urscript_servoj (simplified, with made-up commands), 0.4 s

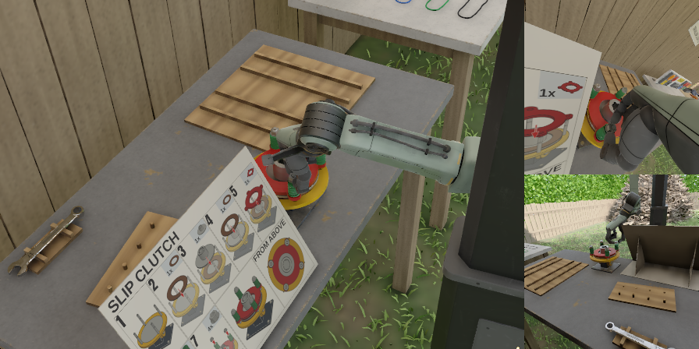R joints -100 0 105 -33 -87 60, 100 461 143, 0 0 -100, 80 60 0, 10, tips 22 34 129, 24 75 132, 8 52 82, -14 50 73. Torso joints 833. Base. Camera -866 82 1149, 66 31 -69, 37 -93 -6
servoj([-1.7510, 0.0054, 1.8290, -0.5722, -1.5251, 1.0478])
rq_move(233)
set_thumb([0.022, 0.034, 0.129])
set_index([0.024, 0.075, 0.132])
set_middle([0.008, 0.052, 0.082])
set_ring([-0.014, 0.050, 0.073])
set_torso([0.833])
set_base([0.000, 0.000, 0.0000])

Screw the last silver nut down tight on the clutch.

servoj([-1.6025, -0.0862, 1.9249, -0.2740, -1.2463, 0.4503])
rq_move(228)
set_thumb([0.022, 0.034, 0.128])
set_index([0.023, 0.078, 0.131])
set_middle([0.008, 0.052, 0.088])
set_ring([-0.013, 0.049, 0.079])
set_base([0.000, 0.000, 0.0002])
